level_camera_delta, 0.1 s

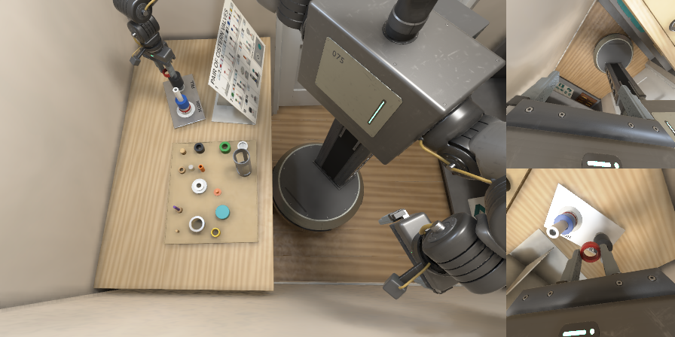R -376 860 705, 0 100 -1, -89 1 46, 35. L 264 574 30, 8 99 7, -42 -3 91, 110. Base. Camera 1045, -5 94 33, 100 5 0

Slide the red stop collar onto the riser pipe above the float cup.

R496508537501500500489 L500500500500500500500 B500500500
